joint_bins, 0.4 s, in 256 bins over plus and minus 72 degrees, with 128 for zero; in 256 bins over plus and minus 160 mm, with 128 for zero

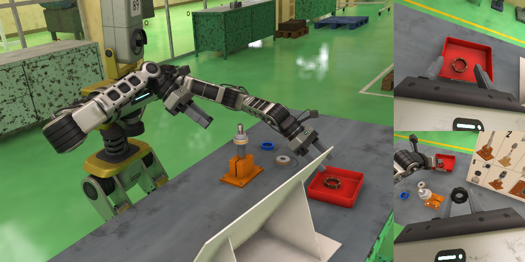R joints 106 48 -76 128 -111 83 -123, 453 -115 265, 74 20 -65, 36 -92 13, 37. L joints 73 15 -65 56 -147 57 43, 733 122 76, 76 -2 -65, -2 -100 0, 73. Torso joints 360. Base. Camera 990 -914 663, -53 74 -40, 83 55 -9

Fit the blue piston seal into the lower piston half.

128 128 128 128 128 128 128 63 115 161 131 181 130 140 135 168 128 128 128 128
